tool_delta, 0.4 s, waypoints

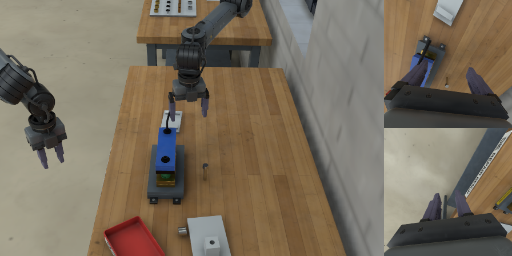R -380 820 888, 0 100 0, 81 0 58, 36. L 6 801 1095, 0 100 0, 97 0 24, 94. Base. Camera 963, 1 62 79, 100 -2 0

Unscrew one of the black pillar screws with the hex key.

R500499500500500500500 L474441499500500523500
